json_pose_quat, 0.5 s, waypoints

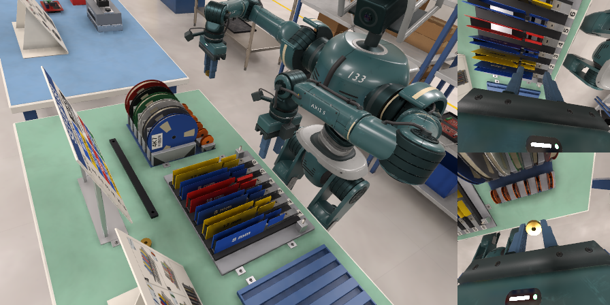R 320 -369 217, 0 0 -100, -1 -100 0, 29. L 358 59 211, 1 0 -100, -100 -2 -1, 40. Base. Camera 871 538 783, -46 -59 -66, -85 50 14
{"right": {"position": [0.320, -0.369, 0.217], "rotation": [0.001, 1.000, -0.005, -0.002], "gripper": 0.029}, "left": {"position": [0.358, 0.059, 0.211], "rotation": [0.002, -0.715, 0.699, -0.002], "gripper": 0.040}, "base": [0.000, 0.000, 0.000]}

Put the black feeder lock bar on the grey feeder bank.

{"right": {"rotation": [0.000, 1.000, -0.005, -0.002], "gripper": 0.000}, "left": {"rotation": [0.002, -0.715, 0.699, -0.001]}, "base": [0.018, -0.053, 0.003]}
